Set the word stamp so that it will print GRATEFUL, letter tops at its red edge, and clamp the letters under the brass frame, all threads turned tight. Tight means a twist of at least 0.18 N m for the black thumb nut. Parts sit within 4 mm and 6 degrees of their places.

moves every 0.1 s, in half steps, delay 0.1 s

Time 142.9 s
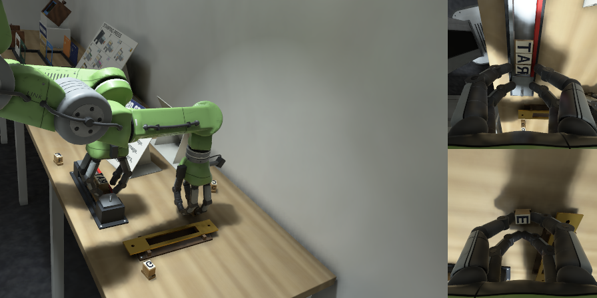C526 R506644452500600500565500424019t518484646i518518646m482504646r482493646e449567402 L453633446500600500583500556034t518526646i518475646m482479646r482521646e376570450

Lm500498500
hold
hold
Lr500501500
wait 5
R484494503500510500500 L495488505500498500500t500504500i500495500m500495500r500504500
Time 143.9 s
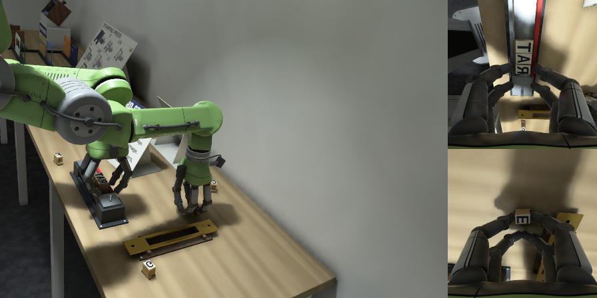C526 R506644452500600500565500424019t518484646i518518646m482504646r482493646e449567402 L453633446500600500583500556031t518524646i518477646m482477647r482524646e376570450

R462484506500526500500 L489466515500496500500
R437474511500544500500 L477452538500488498500m500496500
R415466516500560500500 L461454568502480498500
R402460519500570500500 L449466587500474500500
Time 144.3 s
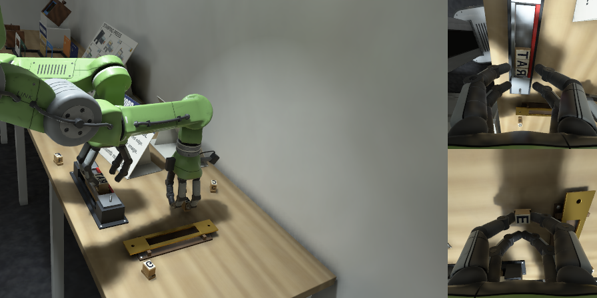C526 R497640454500600500546500411019t518484646i518518646m482504646r482493646e445567399 L450626452501600500580500561039t518527646i518472646m482472647r482527646e374569451

R398458520500574500500 L445472596500472502500
R398460520500574500500 L445476598500472502500
R398462520498574502500 L447478597502472502500
R400460519498574502500 L448478599502472502500
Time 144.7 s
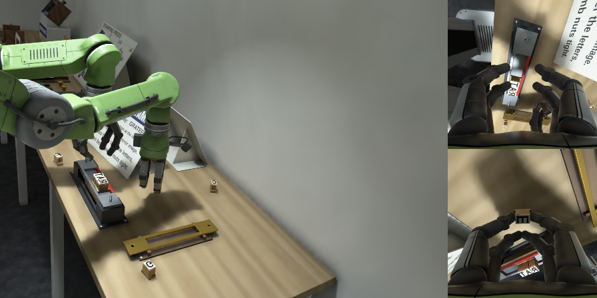C526 R477632458501600500496500400019t518484646i518518646m482504646r482493646e435568394 L439620471501600499566500575040t518528646i518472646m482472647r482527646e366567453

R400460519500574502500 L449476597502472502500
R398460520500574502500 L447476597500472502500
R398460520500574502500 L445476598500472502500
R402472519500570502500 L446478600502470502500
